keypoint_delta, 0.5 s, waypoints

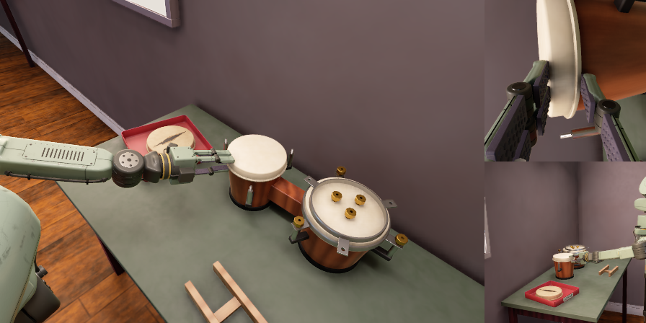R -15 533 570, 89 23 39, -21 97 -10, 30. Base. Camera 697, 4 68 74, 100 -7 0

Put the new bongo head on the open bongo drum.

R500512500499505499501494501 B500500500
